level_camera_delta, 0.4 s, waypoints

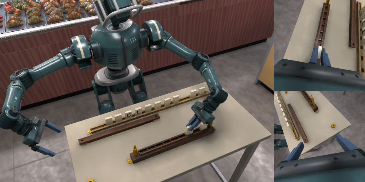R -375 798 565, 65 76 3, 4 0 -100, 110. L 232 883 695, -56 80 -23, -38 0 92, 11. Base. Camera 1834, -2 67 74, 100 3 0

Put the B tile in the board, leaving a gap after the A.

R500500500500500498500 L500516500500501500489 B500499500
